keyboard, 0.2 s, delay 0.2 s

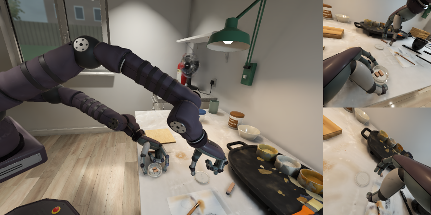R 172 393 416, 0 100 0, 98 0 19, 67, tips 15 1 140, 24 82 141, 6 83 141, -9 32 70, -22 32 62. L -7 445 470, 17 64 -75, -97 0 -22, 41, tips 15 -2 139, 15 -82 140, 7 -35 80, -9 -32 70, -22 -32 63. Camera 458, 2 35 94, 100 -4 0

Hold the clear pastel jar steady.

R> x1 L> x6 thumb 0 -4 0 index 0 5 0
